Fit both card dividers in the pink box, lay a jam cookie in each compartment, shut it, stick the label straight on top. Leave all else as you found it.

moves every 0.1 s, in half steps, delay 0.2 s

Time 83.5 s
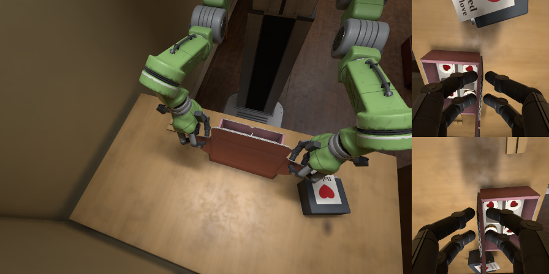C564 R488643316522597489540501592013t519486646i518515646m482513646r482486646e498604393 L558643292477597504477499403010t518514646i518488646m482486646r482513646e594599363

R507498515499542498500m500501500 L501498516500460500500m500499501
R509498514500540500500 L499500517500458500500r500501501
R511500513500540500500 L499500517500458500500
R512500511502540499500t499501500 L499500517500460500500
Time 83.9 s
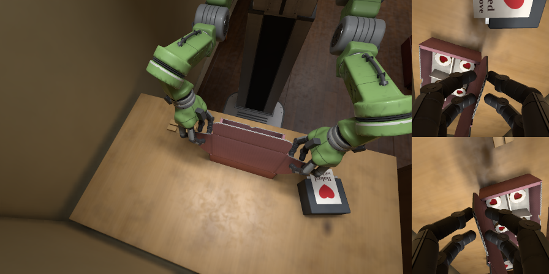C564 R489643318518597483564502577013t519485647i518514647m482514647r482486647e500607399 L559643295476597498505499400013t518515647i518486646m482486646r482514646e595601369

R512500511499540498500 L497498516500460500500
R512498511499540498500t499503499 L495500516501460502500t500497499m500501500
R514498510500540500500m500498500 L495498516501460502500
R515498508500540500500t500505498m500498499 L492498515501460502500t500495498m500502500
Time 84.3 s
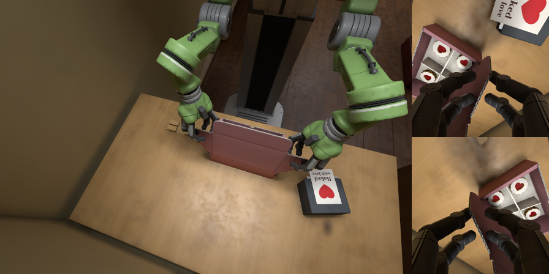C564 R491643320513597478583501556015t518483648i518514647m482516647r482486647e503608404 L558643298477597491533499406016t518518648i518486646m482484647r482514647e596603375

R515498508500542500500m500497499 L492498515500458500500t500494498
R515500506499542498500t500506498 L492500515500458500500
R516500505499540498500t501506498m500497499 L490500514500460500500t500493498m500503499
R516498503499540498500t501507498 L489500512501460502500
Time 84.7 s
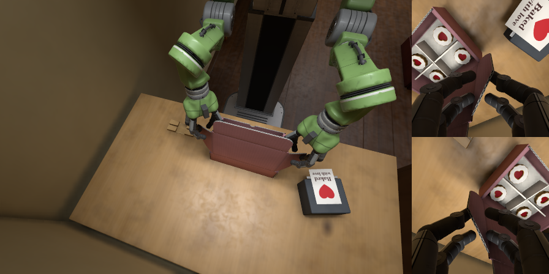C564 R493643321507597476595501530015t518483647i518514647m482515647r482486647e505609407 L557643300480597484559499419015t518517647i518486646m482485647r482514647e596603380

R518498502500540500500 L487498513501460502500t500493498
R517498501500542500500t500507498 L487498513500458500500
R518500502499540498500m500498500 L487498511500458500500
R517498501499540498500m500499500 L486500509501460502500t500495498m500499500
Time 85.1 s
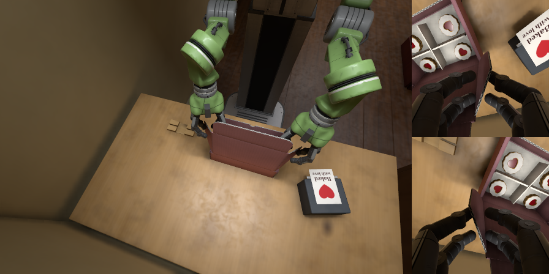C564 R496643322500597475600501501013t519486647i518514647m482513646r482486647e508609409 L555643302485597480579499439012t518514647i518486646m482487646r482514647e595603383

R516498499499540498500m500501501 L486498509501460502500
R516500497500540500500t499504498 L486498509500460500500
R514500497500538500500 L485498507500462500500
R512498498500530500500t499503498m500501500 L487500506500472500500t500497498
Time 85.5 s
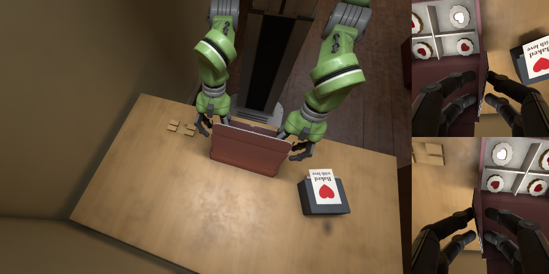C564 R499643321493597475596500473011t519487646i518514647m482513647r482486647e510608409 L553643303491597476593500464011t518513646i518486646m482486646r482514647e593602384

R508498499499518498500t500502499m500501500 L493500504500482500500
R504498501500508500500 L497498503500490500500t500498499
Rt500502499m500502500 Lm500499501
R503498501500500500500t500501499
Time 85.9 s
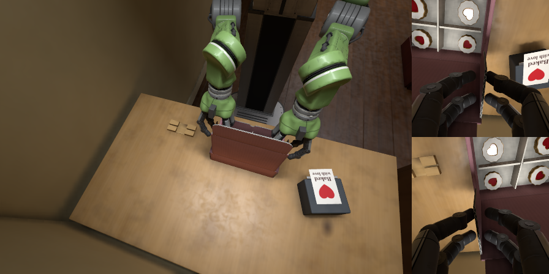C564 R500643321490597477591500459011t518488646i518514647m482513646r482486647e511607409 L552643304495597475598500479011t518513646i518486646m482487646r482514647e592602384

Lt501498500
Rt501500500i500497500m500498500r500503500 Lt501500500i500502500m500502500r500497500
Rt501499501i500494500m500496500r500505500 Lt500501501i500505500m500505500r500495500
Lt500501500r500494500
Rt500499500i500494500m500495500r500505500 Li500505500m500505500r500494500
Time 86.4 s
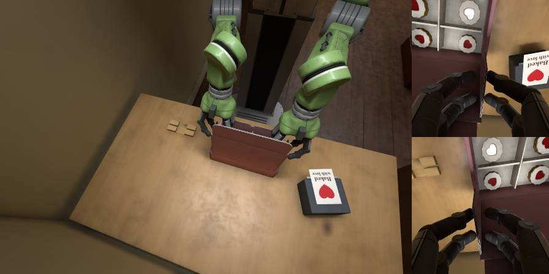C564 R500643321490597477591500459011t518486646i518512647m482513646r482488647e511607408 L551643304495597475598500479011t519514647i518487647m482488647r482512647e592602384

Ri500494500m500495500r500505500 Li500505500m500506500r500499500
Rm500495500r500501500 Li500505500m500506500
Rm500495500 Lt500498499i500501499m500502499r500495498
Rt500504498i500496497m500497498r500506497 Lt500494498i500505497m500505497r500489496
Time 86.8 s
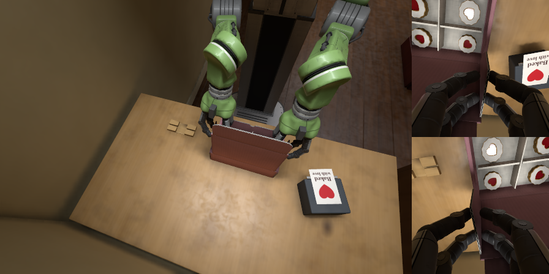C564 R500643321490597477591500459006t518483647i518505647m482508647r482490647e511607408 L552643304495597475598500479006t519516647i518493647m482493647r482511648e592602384

Rt500508497i500492495m500493496r500512495 Lt500490497i500509495m500509495r500484494
Rt500511496i500488493m500489494r500516493 Lt500490496i500510495m500511494r500484493
Rt500509497i500491495 L499498503499500503500m500512494
R503500508494500502500 L500500506495500504500t500494497
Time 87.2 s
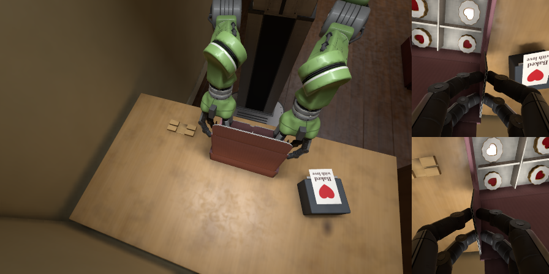C564 R500643321490597477591500459000t518486646i518501644m482506646r482491647e511607408 L552643304495597475598500479000t519512646i518497644m482494646r482508647e592602384

R506502513489500504500 L504502513489500504500
R509506520481500506500 L508506523481500506500
R512508528477500506500 L510510528477500508500
R512512534471500508500 L512514534472500510500
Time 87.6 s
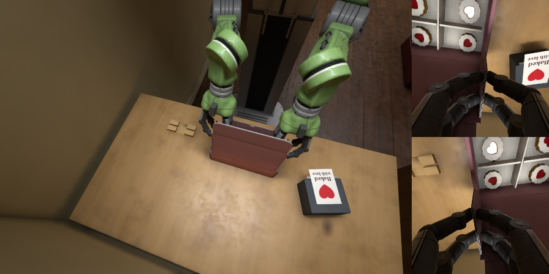C564 R500644322487595470591499459000t518486646i518501644m482506646r482492646e512610414 L552644305492595469598501479000t519512645i518497644m482494646r482508647e595605389

R513516538468500511500 L511516539468500511500
R513520538466500512500 L513520540468500511500
R512522536466500512500 L513522538468500511500
R512526534466500512500 L512526534465500510500
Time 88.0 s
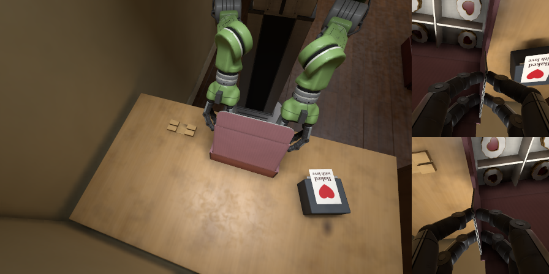C564 R503646329481585451591497459000t518486646i518501644m482506646r482492646e513618432 L554646312486585450598503479000t518512645i518497644m482494646r482508647e604612405

R512528534466500512500 L509528533465500510500
R511530532466500512500 L511530532466500512500
R510532528466500512500 L510532530466500512500
R509534527466500512500 L510534528466500512500
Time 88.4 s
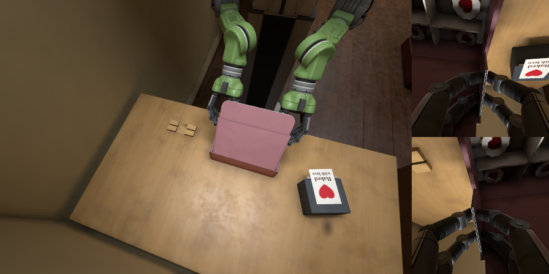C564 R505651335475570433592495460000t518486646i518501644m482506646r482492646e511621452 L556651318481570432597505478000t518512645i518497644m482494646r482508647e616615420

R509536527466500512500 L509536527466500512500
R506538525467498513500 L508538523465502510500
R505538521467496515500m500488494 L509538520465504508500
R502536518472492518500 L508536518467508503500
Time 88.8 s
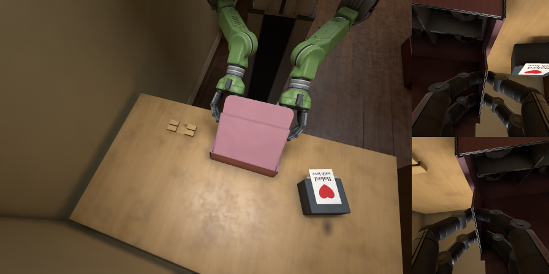C564 R506657340470551419592493462000t518487646i518502644m482506646r482492646e506622465 L558657322476551417597507476000t518512645i518497644m482493646r482507647e626617429

R501532516477490518500 L507532515470510498500
R500526513484492516500 L506526511478508497500
R498518507491494511500t500504498 L504518505487504498500t500496499i500510496
R499510503496496506500t500503499 L503510501493502498500i500510495
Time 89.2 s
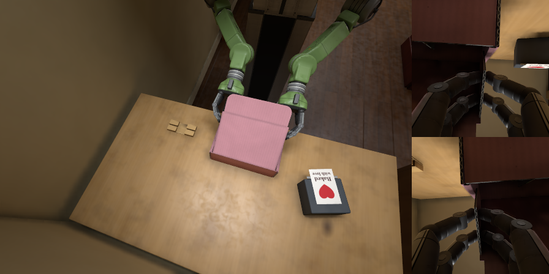C564 R507663342470534411595498468000t518489645i518504645m482506646r482492647e503623470 L559663325471533410595502470000t518511645i518496644m482494646r482508647e631620432

Ri500488495 Lm500512494
hold
L502502499
Rt500502499i500491496m500492496r500511495 Li500511495
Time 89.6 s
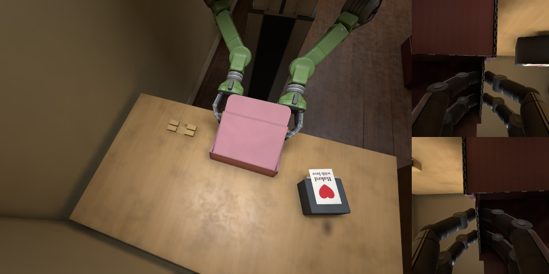C564 R507663343471531409595499469000t518488646i518505645m482506646r482490647e503623470 L559663325471531410595501469000t518510645i518495644m482494646r482508647e632621432

Rt500501500i500497499m500497499r500504499
Rt500499500i500501500m500501500r500499500
Rt500499500i500501500m500501500r500499500
Rt500498500i500502500m500502500r500498500
R497500499t500497500i500502500m500502500r500498500
Rt500494500i500508500m500508500r500493500 Lt500497499
Rt500490500i500517500m500513500r500489499
Rt500493501r500490500
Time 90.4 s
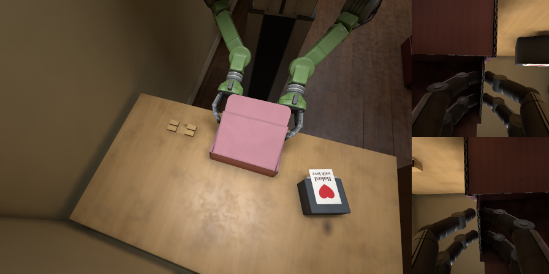C564 R506664343471531410595500469007t518485646i518508646m482509646r482488647e503623470 L559663325471531410595501469000t518510645i518496644m482494646r482508647e632621432

Rt500497501i500510501m500508501
Rt500500501i500503501r500497500
hold
Rm500501500
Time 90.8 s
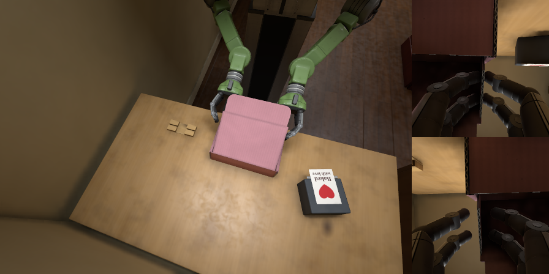C564 R506664343471531410595500469028t518478647i518522647m482521647r482478646e503623470 L559663325471531410595501469000t518510645i518496644m482494646r482508647e632621432

Li500512494
R501498504
R507494521
R515488539501500502500 Li500511495
R524482551503500509500
R530478551507498521500
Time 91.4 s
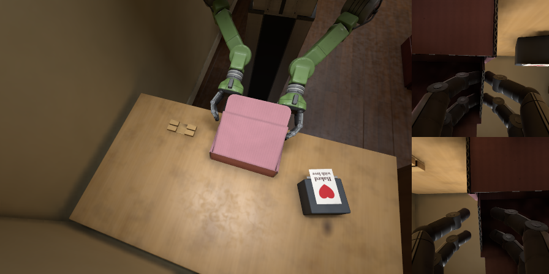C564 R508662347471531410595500469027t518478647i518522647m482522647r482478646e500622472 L559663325471531410595501469000t518510645i518496644m482494646r482508647e632621432

R538480542514496535500 Li500512494
R543482532519494551500
R548484528524492559500
R552482529526492563500
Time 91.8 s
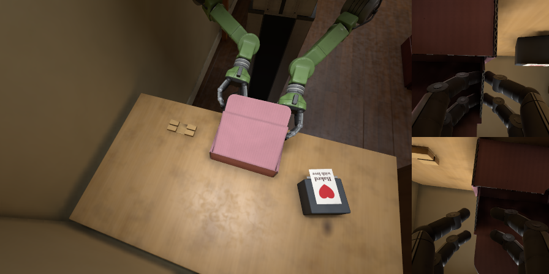C564 R514658356466532411593524473027t518478647i518522647m482522647r482478646e487620468 L559663325471531410595500469000t518510645i518496644m482494646r482508647e632621432

R555480530528492564500
R553478526527494562500
R549478519527494556500
R542478511527494550500 Lt500498499
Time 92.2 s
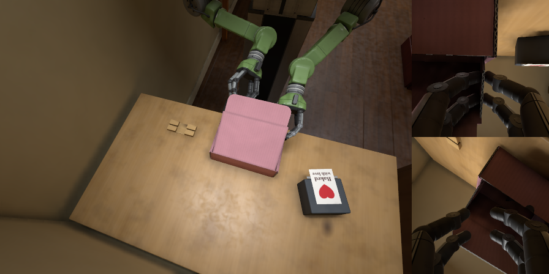C564 R524654362457530415574566486027t518478647i518522647m482522647r482478646e486622454 L559663325471531410595500469000t518510645i518496644m482494646r482508647e632621432

R534472501528488545500
R528466495529478543500
R523460492529468543500
R518458492527460542500
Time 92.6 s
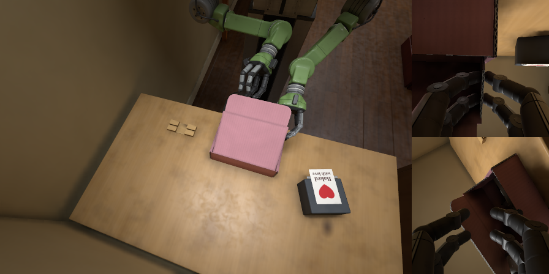C564 R531649363455532417548587507027t518478647i518522647m482522647r482478646e491623449 L559663325471531410595501469000t518511645i518496644m482494646r482508647e632621432

R514462491523460537500
R511470490519466532500 Li500513493
R506482485513478521500 Lm500511495
R500494481506486513500
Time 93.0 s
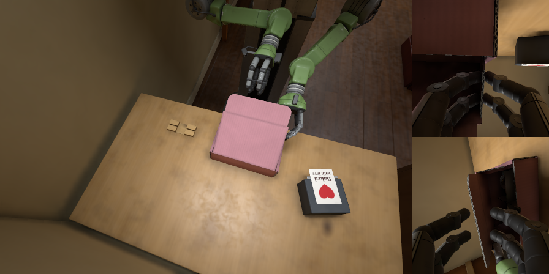C564 R535642361468536412520593531027t518478647i518522647m482522647r482478646e487620452 L559663325471531410595501469000t518511645i518496644m482494646r482508647e632621432

R499500485 Li500512494
R500500494501498504500
R500500500
R500500500500500500500
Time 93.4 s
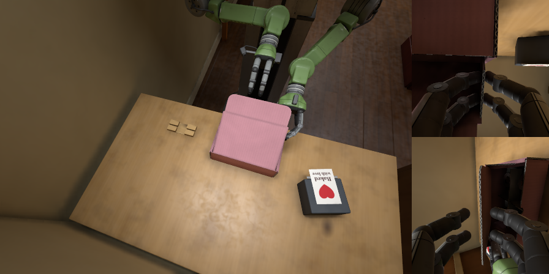C564 R535641359471537412512593535027t518478647i518522647m482522647r482478646e488620454 L559663325471531410595501469000t518511645i518496644m482494646r482509647e632621432

hold
R500500500
hold
hold
R500502500
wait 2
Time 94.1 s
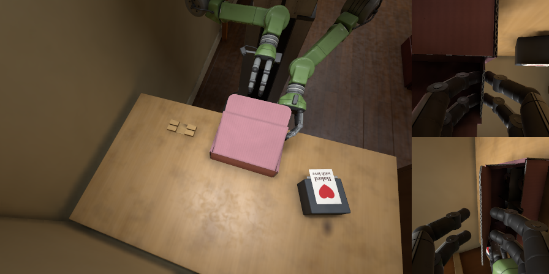C564 R535641359471537412512593535027t518478647i518522647m482522647r482478646e488620454 L559663325471531410595501469000t518511645i518496644m482494646r482509647e632621432

hold
R495508480t500505500i500495500m500495500r500505500
R492514465
R488516460t500505500i500495500m500495500 Li500513493
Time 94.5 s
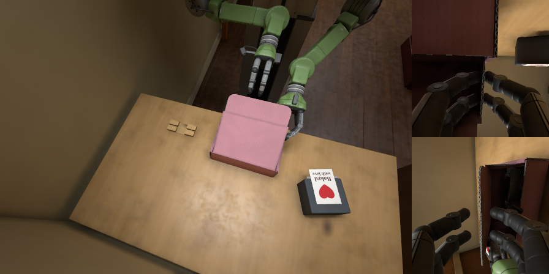C564 R535642357471537412512593535026t518479647i518521647m482521647r482478646e488620454 L559663325471531410595501469000t518511645i518496644m482494646r482509647e632621432

R490514465t500505500i500495500m500495500r500505500
R493508479t500505500i500495500m500495500r500505500 Li500512494
Rt500505500i500495500m500495500r500505500
Rt500505500i500495500m500495500r500505500
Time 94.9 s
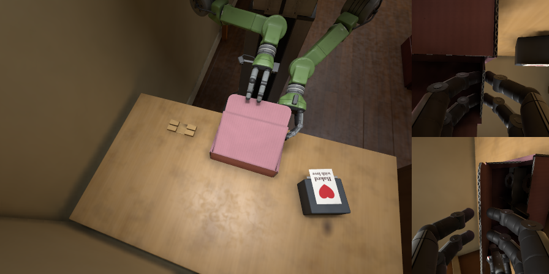C564 R533645350471537412512593535013t518486647i518515647m482515647r482484647e493621456 L559663325471531410595501469000t518511645i518496644m482494646r482508647e632621432

Rt500505500i500495500m500495500r500505500
Rt500505500i500495500m500495500r500505500
Rt500505500i500494500m500494500r500505500
Rt500502500i500499500m500499500r500505500
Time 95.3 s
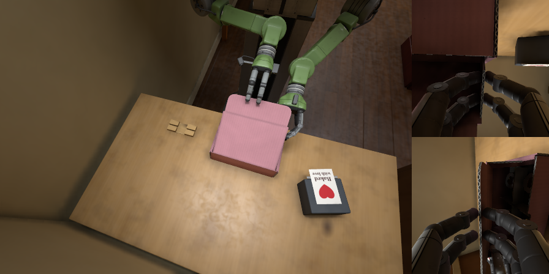C564 R533644350471537412512593535002t518492647i518510647m482510647r482490647e492621456 L559663325471531410595501469000t518511645i518496644m482494646r482509647e632621432

Rt500502499i500497499m500497499r500501500
Rt500510495i500485493m500485493r500512494
Rt500518490i500474485m500474485r500523486
Rt500523486i500467479m500467479r500530480 Li500510495m500508496r500489495
Ri500469480m500469480r500529481 Lt500499500i500503499m500503499r500496499
Rt500522487i500470481m500470481r500528482 Lt500501500i500499500m500499500r500501500
Lt500502500i500499500m500499500r500501500
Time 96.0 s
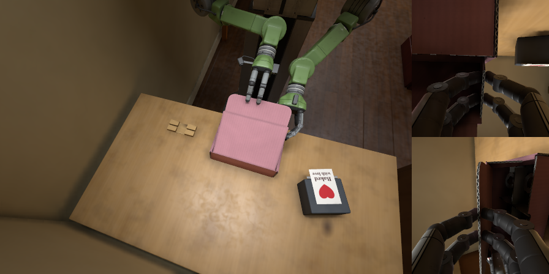C564 R533645350471538412512593536000t518494646i518507646m482507646r482494646e493621456 L559663325471531410595501469000t518511646i518495644m482494646r482509647e632621432

Lt500502500i500498500m500498500r500502500
Lt500503500i500498500m500498500r500502500
Lt500506500i500492500m500492499r500507499
L500498500t500508500i500488501m500488500r500510499
Lt500506501i500488502
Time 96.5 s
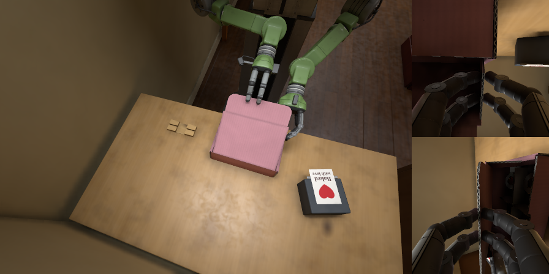C564 R533644350471538412512593536000t518494646i518507646m482507646r482494646e493621456 L560664325471531410595500469005t518514646i518493645m482491646r482511647e632621432

Lt500503501m500492501r500506500
hold
hold
R501500502500500500500 Li500499500
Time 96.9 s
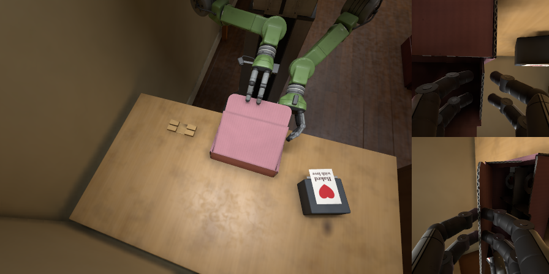C564 R533644350471538412512593536000t518494646i518507646m482507646r482494646e493621456 L560664325471531410595500469024t518521647i518481646m482480646r482520646e632621432

Li500499500
L501498504
R500500500 L507492521
L515488539
L528486545504494499500
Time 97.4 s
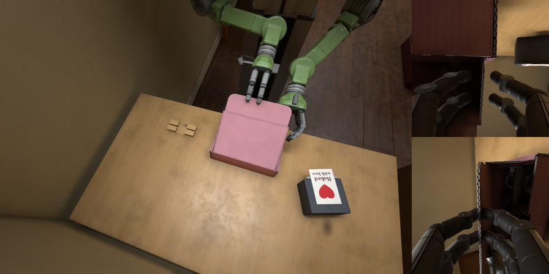C564 R533645350471538412512593536000t518494646i518507646m482507646r482494645e493621456 L560663327471531410595500469025t518521647i518480646m482479647r482521646e633621432

L543486538508484499500
L563492519516468499500
L579502496524456496500
L576502468536452494500
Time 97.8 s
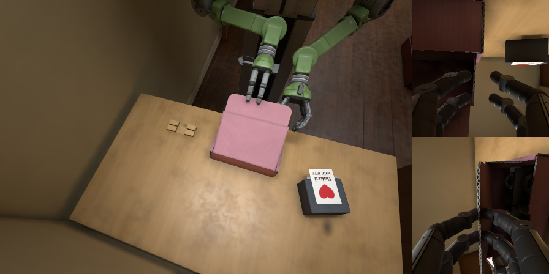C564 R533645350471538412512593536000t518494646i518507646m482507646r482494645e493621456 L569661334481537409598501480025t518521647i518479646m482479647r482521646e642616433

L562498445546458493500
L523488418555476494500
L485484400558494497500
L455482393559508501500
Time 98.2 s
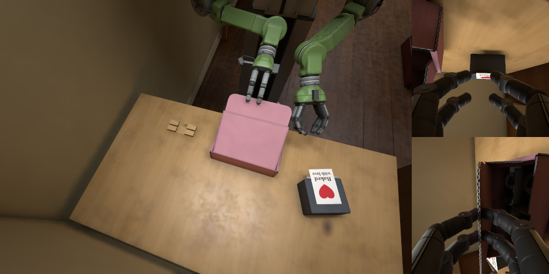C564 R533645351471538412512593536000t518494646i518507646m482507646r482494645e493621456 L582662325506563422600498506025t518521647i518479646m482479647r482521646e626618433

L441490400559516507500
L434496417554520511500
L433504432548522516500
L426510443546522518500
